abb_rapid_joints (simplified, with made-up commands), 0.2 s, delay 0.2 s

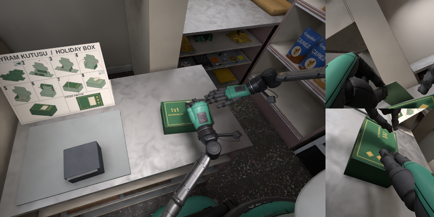R joints -56 136 18 89 9 38 79, 485 -240 77, -7 14 -99, 39 91 10, 30, tips 56 104 74, 27 143 97, 4 153 102, -18 145 97, -40 123 85. L joints 15 5 -55 102 110 53 -96, 507 -83 144, 81 -16 -57, -59 -9 -81, 0, tips 15 -40 124, 17 -50 125, 6 -45 63, -10 -43 56, -22 -42 51. Torso joints 284. Base. Camera 148 205 696, 54 -21 -81, -29 -95 5
T_ROB_R: MoveAbsJ [-56.1,135.8,18.2,89.5,8.9,37.6,79.3], v10, fine, tool0;
T_ROB_R: g_MoveTo 29.7;
T_ROB_R: Set_thumb [55.8,103.5,74.1];
T_ROB_R: Set_index [26.6,143.5,96.9];
T_ROB_R: Set_middle [4.3,152.9,102.3];
T_ROB_R: Set_ring [-17.6,145.0,97.5];
T_ROB_R: Set_little [-40.2,123.0,85.2];
T_ROB_L: MoveAbsJ [15.5,5.0,-54.5,101.6,110.0,53.0,-96.1], v10, fine, tool0;
T_ROB_L: g_MoveTo 0.0;
T_ROB_L: Set_thumb [15.1,-40.3,123.6];
T_ROB_L: Set_index [16.7,-50.4,125.2];
T_ROB_L: Set_middle [6.3,-44.6,62.9];
T_ROB_L: Set_ring [-9.9,-43.0,55.6];
T_ROB_L: Set_little [-22.0,-42.2,50.9];
Set_torso [284.0];
Set_base [0.0,0.0,0.0];

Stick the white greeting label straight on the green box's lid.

T_ROB_R: g_MoveTo 29.4;
T_ROB_R: Set_thumb [56.5,103.7,74.5];
T_ROB_R: Set_index [27.0,143.0,97.1];
T_ROB_R: Set_middle [4.4,153.1,102.4];
T_ROB_R: Set_ring [-17.6,144.5,97.9];
T_ROB_R: Set_little [-40.2,123.1,85.1];
T_ROB_L: MoveAbsJ [13.0,6.9,-55.9,101.5,106.2,53.4,-92.0], v80, fine, tool0;
T_ROB_L: g_MoveTo 0.3;
T_ROB_L: Set_thumb [17.0,-49.9,120.2];
T_ROB_L: Set_index [19.2,-37.8,120.2];
T_ROB_L: Set_middle [6.3,-44.6,62.8];
T_ROB_L: Set_ring [-10.1,-42.4,55.9];
T_ROB_L: Set_little [-21.5,-41.8,51.1];
Set_base [0.0,0.1,0.0];
